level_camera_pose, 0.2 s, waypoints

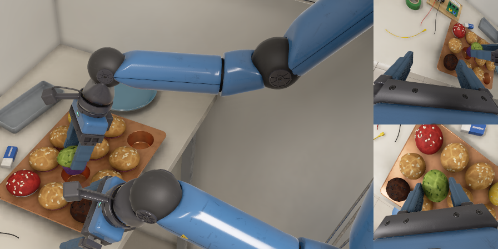R -197 826 795, -34 93 -13, -36 0 93, 56. L -148 762 575, -59 73 35, 23 -26 94, 94. Camera 917, 3 68 74, 100 -5 0
R451706449466593487464500593056 L463690394441573535523474594094

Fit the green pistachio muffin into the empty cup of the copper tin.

R451713449466593487464499593054
